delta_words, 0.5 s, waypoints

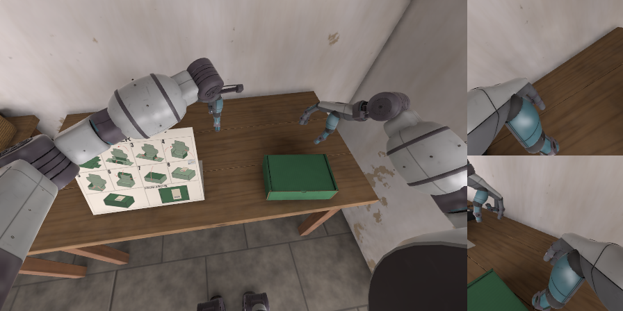R 301 570 520, -37 93 -8, -35 -6 93, 80, tips 21 8 153, 29 108 155, 6 108 154. L -71 561 574, 2 99 -14, 14 -14 -98, 51, tips 22 -5 153, 22 -98 154, 8 -54 93. Base. Camera 743, 0 82 57, 100 0 0

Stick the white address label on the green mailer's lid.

R right 50 up 3 near 103 cw 15 tipleft 8 open 1t500500500i500500500m500500500 L left 115 up 20 away 56 tipaway 2 cw 1 close 26t500479500i501513500m500500500 B500500500
